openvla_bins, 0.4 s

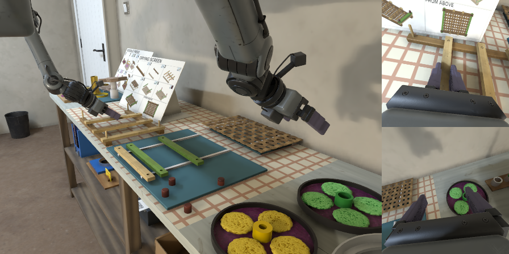R 264 -15 671, 74 42 53, 44 30 -85, 94. L -338 -52 1293, 65 43 63, 57 28 -78, 23. Base. Camera 418, 0 -94 -33

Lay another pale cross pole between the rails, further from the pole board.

128 128 128 128 128 128 255 128 130 128 127 128 128 103 128 128 128
